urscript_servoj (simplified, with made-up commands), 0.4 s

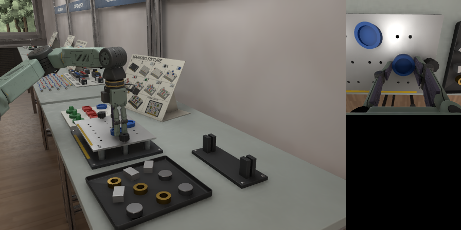R joints -40 109 78 113 68 93 -65, 628 -145 944, 0 0 -100, -17 -99 0, 52. Torso joints 615. Base. Camera 179 -1015 1305, 59 74 -31, 78 -63 0
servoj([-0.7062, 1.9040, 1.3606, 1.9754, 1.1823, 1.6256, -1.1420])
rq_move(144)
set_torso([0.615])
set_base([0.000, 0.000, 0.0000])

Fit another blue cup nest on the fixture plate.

servoj([-0.7064, 1.8963, 1.3739, 1.9841, 1.1947, 1.6145, -1.1451])
rq_move(165)
